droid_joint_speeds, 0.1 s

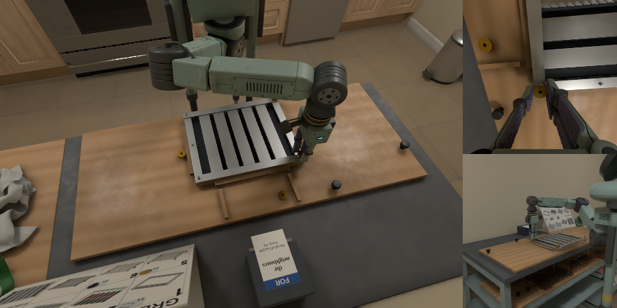R joints 41 114 -80 103 -64 94 158, 679 120 949, 0 0 -100, -100 8 0, 23. Torso joints 585. Base. Camera 1026 -164 1556, -54 12 -84, 24 97 -1

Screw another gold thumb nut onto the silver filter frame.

[0.00, 0.00, 0.00, 0.00, 0.00, 0.00, 0.00, 0.87, 0.000, 0.000, 0.000, 0.00]
